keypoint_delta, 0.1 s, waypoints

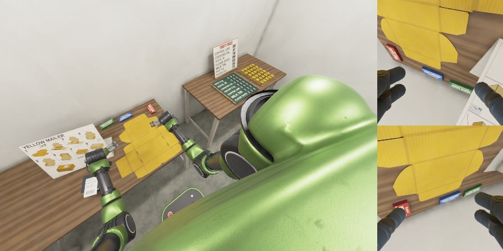R -239 792 548, -68 70 24, -63 -38 -68, 83, tips 0 -51 145, 12 49 147, -12 49 147. L -520 790 337, -4 70 71, -81 40 -43, 83, tips 0 51 146, 12 -49 147, -12 -49 147. Base. Head -37 57. Camera 984, 0 84 55, 100 0 0

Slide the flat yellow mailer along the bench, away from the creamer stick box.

R500500500503501503497498497t500500500i500500500m500500500 L500500500497502498504498502t500500500i500499500m500499500 B508455500
